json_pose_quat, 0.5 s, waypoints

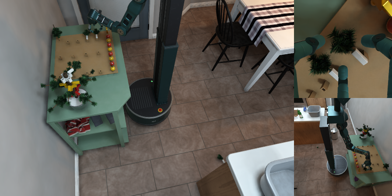R 416 -372 917, 0 -21 -98, -20 96 -21, 65, tips 0 -41 153, 36 21 152, -35 20 152. Base. Camera 302 1114 2048, -13 -52 -85, -98 21 2
{"arm": {"position": [0.416, -0.372, 0.917], "rotation": [0.012, 0.099, -0.989, 0.107], "gripper": 0.065, "thumb": [0.000, -0.041, 0.153], "index": [0.036, 0.021, 0.152], "middle": [-0.035, 0.020, 0.152]}, "base": [0.000, 0.000, 0.000]}

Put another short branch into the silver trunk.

{"arm": {"position": [0.418, -0.381, 0.873], "middle": [-0.036, 0.020, 0.153]}}
